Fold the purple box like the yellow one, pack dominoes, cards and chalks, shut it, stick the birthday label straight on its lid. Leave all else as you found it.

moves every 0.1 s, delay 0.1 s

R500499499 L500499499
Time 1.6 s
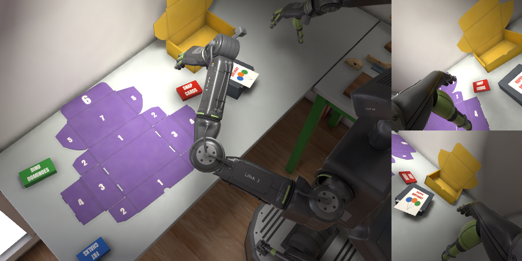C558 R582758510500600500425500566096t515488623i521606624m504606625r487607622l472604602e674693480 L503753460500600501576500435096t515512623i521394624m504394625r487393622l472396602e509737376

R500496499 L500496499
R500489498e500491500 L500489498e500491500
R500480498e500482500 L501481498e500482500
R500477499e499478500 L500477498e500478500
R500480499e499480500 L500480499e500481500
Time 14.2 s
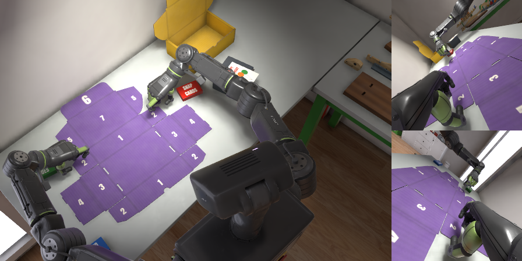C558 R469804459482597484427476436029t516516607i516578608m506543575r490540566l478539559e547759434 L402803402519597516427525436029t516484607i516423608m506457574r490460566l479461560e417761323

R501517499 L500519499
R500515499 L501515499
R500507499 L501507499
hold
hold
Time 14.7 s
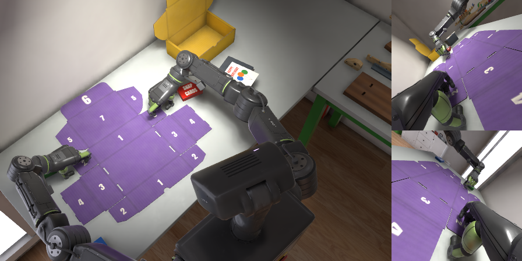C558 R469810459482597484427476436029t516516607i516578608m506543575r490540566l478539559e545761432 L402810402518597517427524436028t515483607i516423608m506457574r490460566l479461560e419763325

R496502497 L504504501t501502500
R492502494 L507503503
R491502492500499500500t500499500 L508503504
R492501491499499500500 L507502504
R495496493497500503500e499499501 L505498502502500497500
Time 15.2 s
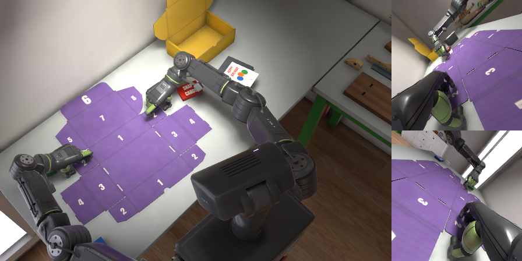C558 R466811457482597485427476436029t516516607i516578608m506543575r490540566l478539559e543761432 L403810404517597516427524436029t516484607i516423608m506457574r490460566l479461560e419763325

R498491496495500505500t501500500 L504492501505500494500
R498484496494499507500 L504486501506500492500
R497479494494499508500t500503499 L505479501506500492500e498496498
R494475491493500508500 L509474504507500492500t499497499
R490473488492500508500t499504498 L513472508508500492500t499496499
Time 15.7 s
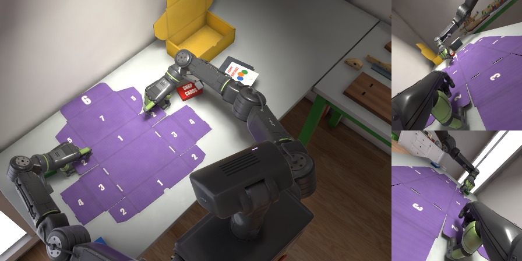C558 R465805456474594478429466438032t517513608i516578608m506543575r490540566l478539559e544761433 L404805404526594522430534438032t517487608i516423608m506457574r490460566l479461560e418763324

R483473482492499509500t499505498 L520474515508501491500
R476479476492499509500 L526480521507501491500t499496499
R471492472493499508500 L532492526507501492500t499497499
R469505471493499506500 L534506528506500492500
R469516472494499505500t501496501 L533518528504500494500t500504501
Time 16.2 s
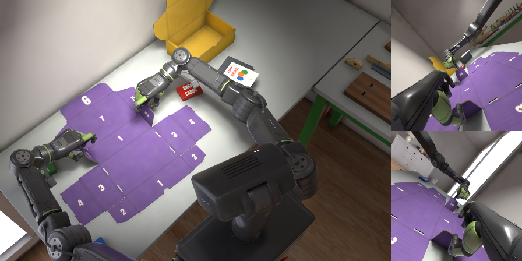C558 R454792446460585466436447444024t515521605i516578608m506543575r490540566l478539559e541763430 L416792414539585536436553445024t516479605i516423608m506457574r490460566l479461560e422766327

R472519475496500505500t501497501 L529519525504500495500t500503501
R485523483498500503500 L518522513503500497500
R496522492498500502500t500498500 L508522503502500498500t500502500
R499502497t500498500e498498498 L503502500
R500478498 L502478500e494496494
